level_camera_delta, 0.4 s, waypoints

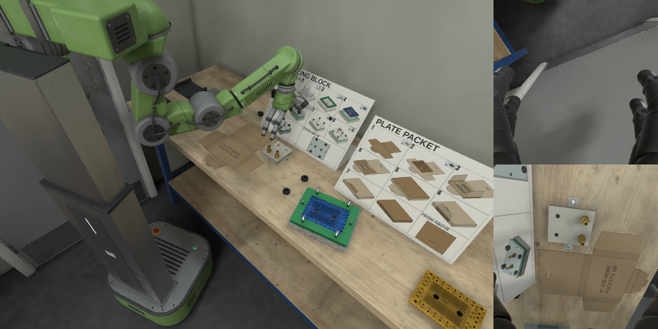R 135 664 867, 0 100 -1, -60 0 -80, 126, tips 19 -97 130, 18 97 132, -18 97 132, -18 -97 132. L -848 841 1012, 0 100 0, -93 0 -36, 126, tips 18 74 147, 18 -74 147, -18 -74 147, -18 74 147. Base. Camera 832, 0 71 70, 100 0 0

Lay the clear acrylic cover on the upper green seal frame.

R424500619501506500500t500500500i500500500m500501499r500500500 L500500500500500500500 B500500500
